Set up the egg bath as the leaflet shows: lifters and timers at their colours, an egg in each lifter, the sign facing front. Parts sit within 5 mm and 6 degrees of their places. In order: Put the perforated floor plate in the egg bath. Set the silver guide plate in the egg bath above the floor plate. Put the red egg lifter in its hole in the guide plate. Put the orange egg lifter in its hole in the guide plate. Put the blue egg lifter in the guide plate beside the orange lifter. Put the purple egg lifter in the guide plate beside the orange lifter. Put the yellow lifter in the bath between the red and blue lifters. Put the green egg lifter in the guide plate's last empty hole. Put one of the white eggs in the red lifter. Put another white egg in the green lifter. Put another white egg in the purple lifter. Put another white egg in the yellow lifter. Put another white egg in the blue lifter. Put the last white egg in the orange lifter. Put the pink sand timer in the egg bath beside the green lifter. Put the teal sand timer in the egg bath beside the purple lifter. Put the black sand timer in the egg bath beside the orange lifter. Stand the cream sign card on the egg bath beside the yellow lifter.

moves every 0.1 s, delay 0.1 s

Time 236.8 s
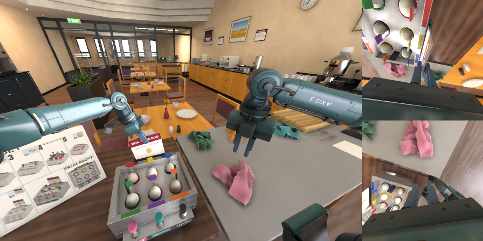C530 R549572322500600500580500440022e617536297 L463591359535593512468500595004e414534284

hold
L500500501501500500500
hold
hold
L499499500
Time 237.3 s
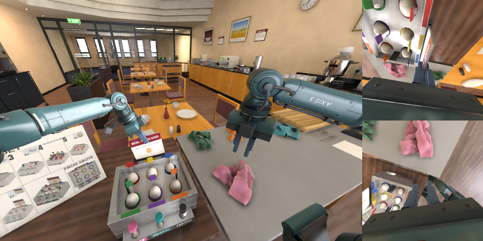C530 R549572322500600500580500440022e617536297 L463591359535593512468500595003e414534284

L499498499
L498498499
L496499499
L496500498
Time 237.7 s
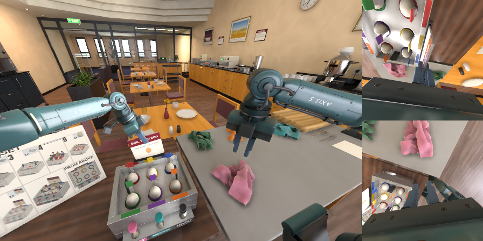C530 R549572322500600500580500440022e617536297 L462591359536593512468500595003e413534283

L496500499
hold
L500501500499500501500
L502502501499500503500
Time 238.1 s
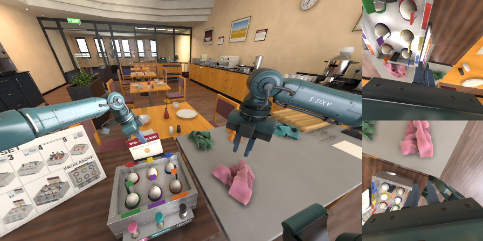C530 R549572322500600500580500440022e617536297 L461591358536593512468500595003e412534283

L503502501499500505500
L504502501499500505500
L504503501499500505500
L504503502498500505500
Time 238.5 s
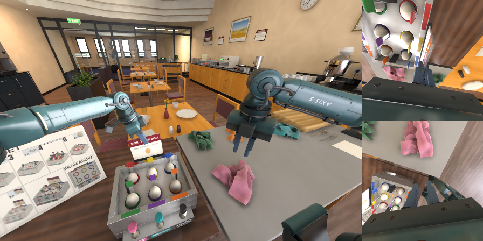C530 R549572322500600500580500440022e617536297 L462592359529595510468500595003e415533284

L504503502498500504500
L503502501
L501502500500500501500
hold
